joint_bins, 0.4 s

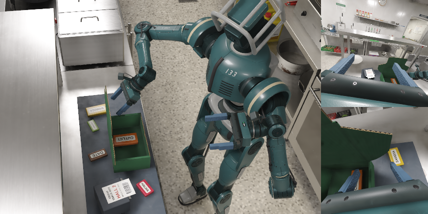R joints 55 56 -70 127 -152 85 79, 477 -232 149, 65 -13 -75, -19 -98 0, 87. L joints 23 49 37 142 -99 81 13, 378 289 478, 89 -45 -13, -45 -89 -3, 110. Torso joints 502. Base. Camera 989 915 1525, -37 -56 -74, -87 49 5

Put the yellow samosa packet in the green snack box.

107 170 129 107 132 62 108 201 128 128 128 128 128 128 128 255 128 128 128 128
